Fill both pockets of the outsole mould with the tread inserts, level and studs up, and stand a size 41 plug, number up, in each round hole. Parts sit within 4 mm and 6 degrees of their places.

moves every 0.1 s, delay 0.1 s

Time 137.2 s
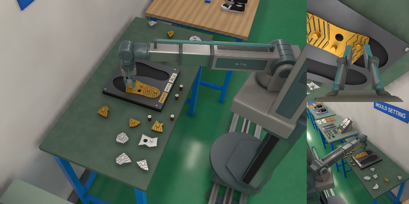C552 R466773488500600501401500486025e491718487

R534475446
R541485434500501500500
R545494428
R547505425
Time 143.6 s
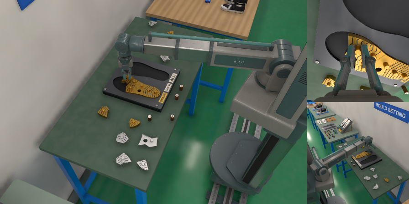C552 R461779506500600500600500509013e485721502

hold
hold
R500501500500500500510
hold
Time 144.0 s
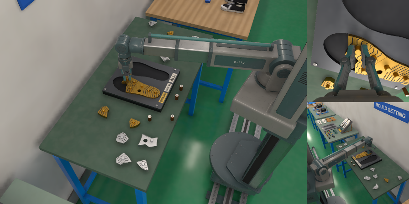C552 R461780506500600500600500509013e485723502

hold
hold
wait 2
R500487500
R499474499500500500509
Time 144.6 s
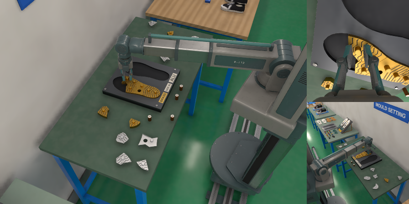C552 R461781506500600500600500509024e485723502

R495464491
R489462480500501500500
R481467465
R474475453500502500500
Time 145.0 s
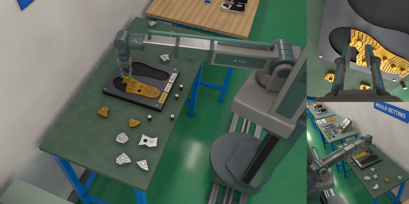C552 R459772504500600500600500509033e484715500

R468485443
R465494438500502500500
R463505435
R463515434500502500500
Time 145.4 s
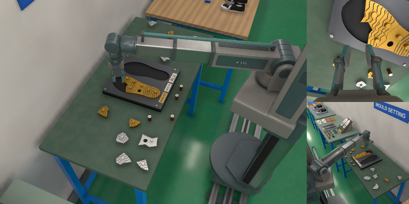C552 R450765488500600500600500507033e475710487

R464521435
R466524438499502500500
R471526447
R477529459
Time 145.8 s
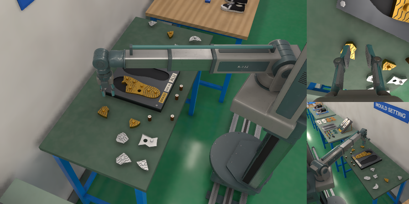C552 R439770468500600500600500505033e464714469

R485531474
R492531486
R497527495500500500500
R500521499
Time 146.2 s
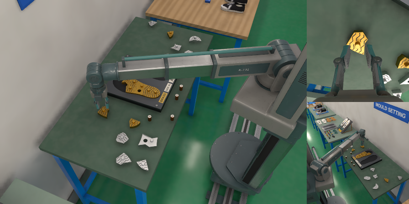C552 R433780457500600500600500504033e457723460

R500513500
hold
R500503500
hold
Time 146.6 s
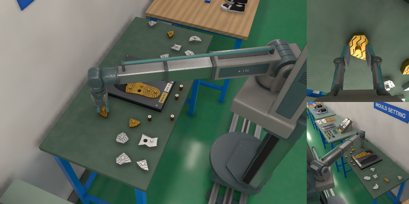C552 R433785457500600500600500504033e457727459

hold
hold
R500500500500500500467
hold
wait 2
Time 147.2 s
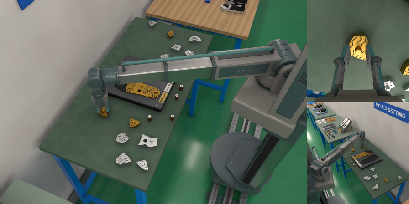C552 R433786457500600500600500504032e457728459

hold
hold
hold
hold
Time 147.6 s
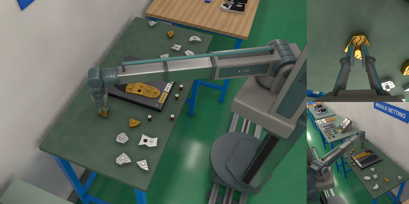C552 R433786457500600500600500504014e457728459

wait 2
R500486500
R501472502
R505460509
R512456519
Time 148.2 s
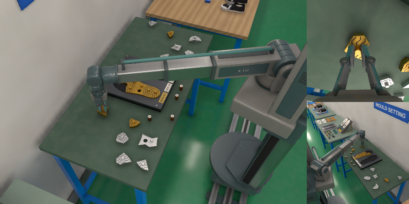C552 R433781457500600500600500504013e457725460

R520460533
R527467544500501500500
R533477553
R535487559
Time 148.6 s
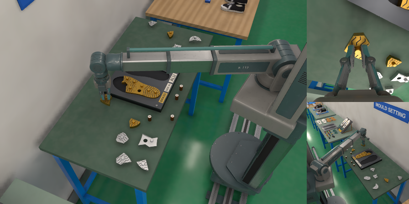C552 R439769467500600499600500504013e462714467

R536497560
R534503558
R530508549
R523510538
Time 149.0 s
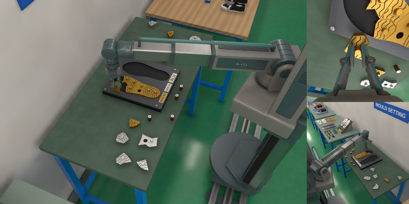C552 R450768486500600499600500503013e473712483

R515508524
hold
hold
hold
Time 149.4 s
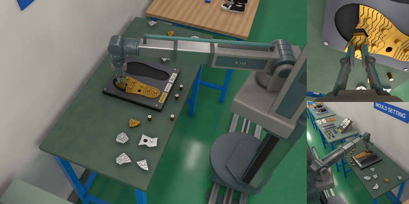C552 R455771494500600500600500503013e479715491

hold
R500506500500501500500
R500513500
R500518500
R500518500
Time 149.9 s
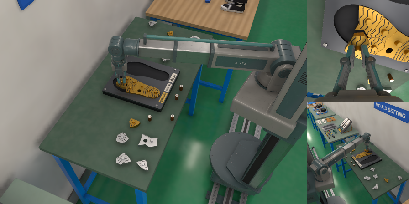C552 R455773494500600500600500503013e479716491

R500517500
R500516500
R500512500
hold
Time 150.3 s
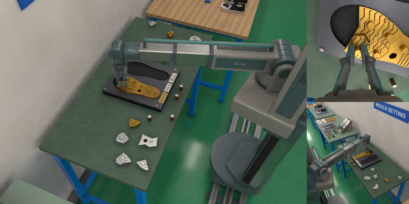C552 R455779494500600500600500503013e479722491

hold
hold
R500500500500500500510
hold
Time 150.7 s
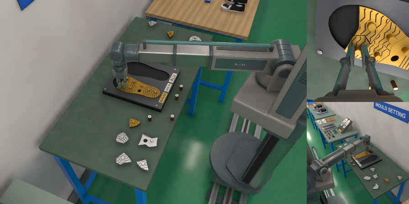C552 R455781494500600500600500503013e479723491

hold
hold
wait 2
R500487500
R501475499500501500509
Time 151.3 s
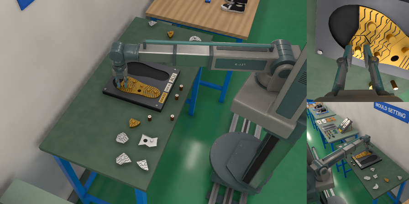C552 R455781494500600500600500503024e479723491

R503464490
R507461478500503500500
R512467462500505500500
R516475448500507500500
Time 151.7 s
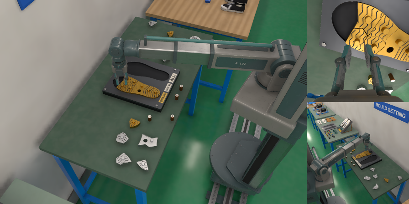C552 R455772492500600500600500501032e480715489

R520485437500508500500
R522494430500509500500
R523505427500509500500
R523515427500510500500
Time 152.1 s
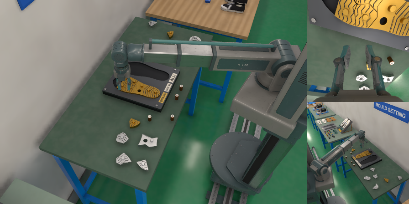C552 R461765474500600500600500493033e486710474

R522521429499509500500
R521525433499509500500
R518526442499508500500
R514528454
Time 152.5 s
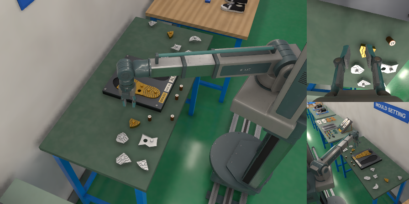C552 R467771451500600500599500483033e492715455

R509530471500504500500
R504531485
R502528495
R501522499
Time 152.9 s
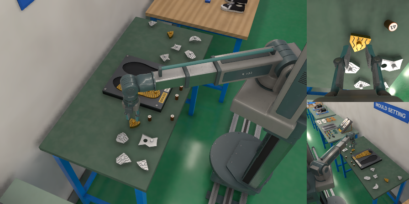C552 R471780439500600500598500478033e496722445

hold
R500507500
hold
hold
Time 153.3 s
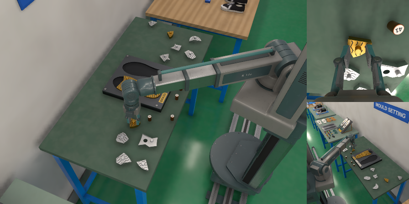C552 R471785439500600500597500477033e496727444

R500500500
hold
R500500500500500500467
hold
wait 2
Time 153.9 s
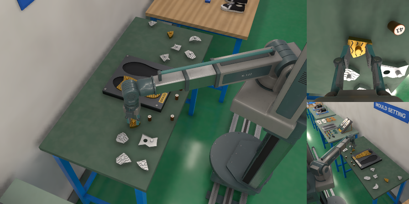C552 R471786439500600500597500477031e496727444

hold
hold
hold
hold
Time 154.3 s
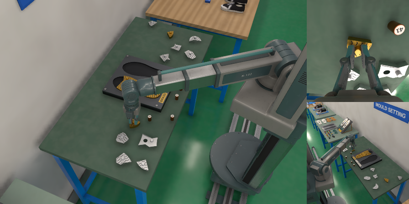C552 R471786439500600500597500477013e496727444

R500486500
R500472501500498500500
R498460506500492500500
R497457514500483500500
R493461524500471500500
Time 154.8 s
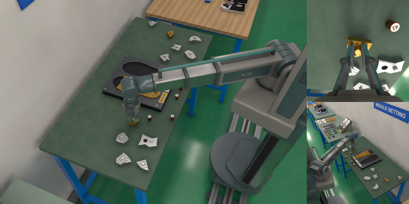C552 R471779440500600500598500480013e496722445

R490468532500461499500
R488477539500452499500
R487486543500447500500
R486492545500444500500
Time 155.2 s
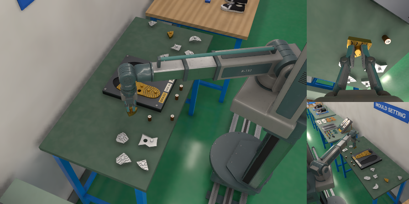C552 R468769448500600500599500516013e493713452

R486496545500443500500
R486498545500443500500
R486499545500443500500
R486500546500443500500
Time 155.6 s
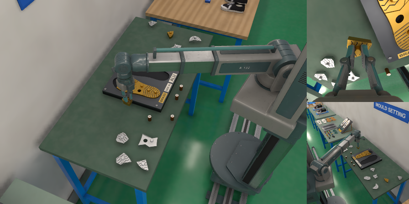C552 R464767462500600499572500570013e489711464

R486500546501443500500
R486499546501442500500
R486499546501442500500
R486499545500442500500
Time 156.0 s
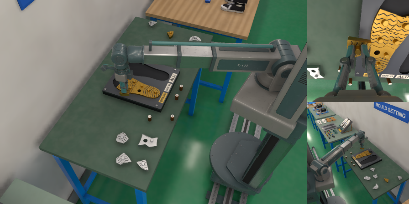C552 R460767477501600500518500598013e484711476

R486499545500443500500
R486500545500443500500
R487500545500443500500
R487503544500444500500
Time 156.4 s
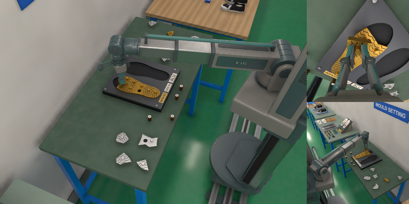C552 R455767491501600500458500591013e480711489

R487506542500447500500
R489510536500455501500
R492511528500465501500
R495508518500477500500
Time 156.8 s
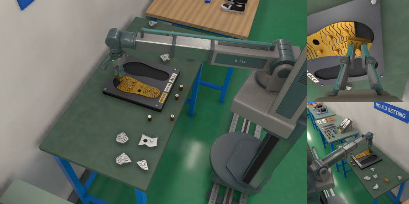C552 R451769504500600500415500553013e476713500

hold
hold
hold
hold
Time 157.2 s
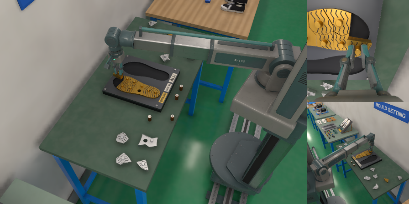C552 R450771509500600500406500535013e474715504

hold
R500507500
R500514500
R500518500
R500518500
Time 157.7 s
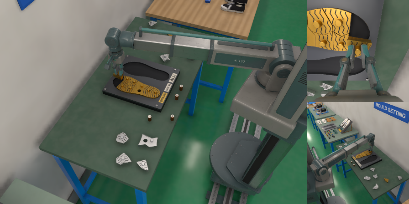C552 R450773509500600500406500535013e474716504

R500517500
R500516500
R500512500
hold
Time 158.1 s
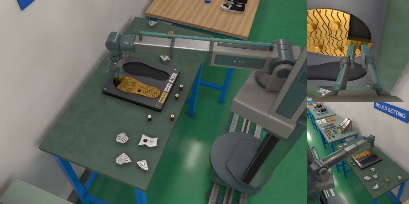C552 R450779509500600500406500535013e474722504

hold
hold
hold
R500500500500499500510
hold
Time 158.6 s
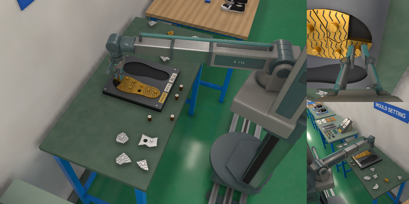C552 R450781509500600500406500535013e474723504

hold
hold
hold
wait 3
R500487500
